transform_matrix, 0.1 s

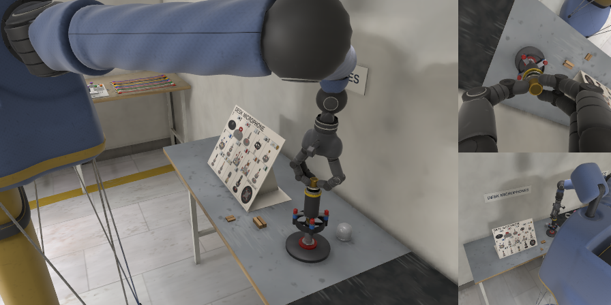R 639 -504 239, -3 9 -100, -27 96 9, 13, tips 0 -20 158, 15 15 160, -15 15 160. Base. Camera -54 -1106 797, 49 74 -45, 82 -56 -3
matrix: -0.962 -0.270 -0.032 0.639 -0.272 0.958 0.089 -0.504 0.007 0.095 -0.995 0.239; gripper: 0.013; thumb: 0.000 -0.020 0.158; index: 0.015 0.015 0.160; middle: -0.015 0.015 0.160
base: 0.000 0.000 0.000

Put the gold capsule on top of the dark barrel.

matrix: -0.963 -0.270 -0.030 0.638 -0.271 0.958 0.089 -0.504 0.005 0.094 -0.996 0.237; gripper: 0.000; thumb: 0.000 -0.014 0.155; index: 0.015 0.010 0.157; middle: -0.015 0.010 0.157
